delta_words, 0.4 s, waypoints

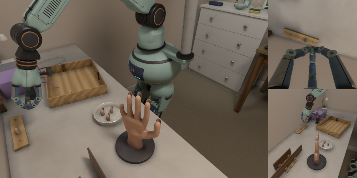R -400 428 486, -23 95 -22, 45 -10 -89, 7, tips 0 -14 146, 10 7 146, -7 4 145. Base. Camera 579, 0 59 81, 100 1 0

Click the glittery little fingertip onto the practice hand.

R right 90 up 49 near 13 tipnear 1 ccw 5 open 12t500526484i473479476m525483479 B500500500
